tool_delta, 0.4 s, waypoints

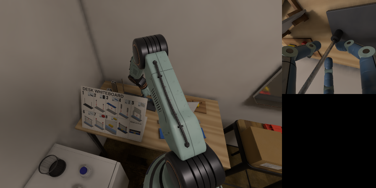R 96 718 586, 51 86 -1, -40 25 88, 34, tips 0 -26 147, 21 12 146, -22 12 147. Base. Camera 805, 0 75 66, 100 0 0

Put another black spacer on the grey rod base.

R439468395509526542506t500497500i504502500m497502500 B500500500
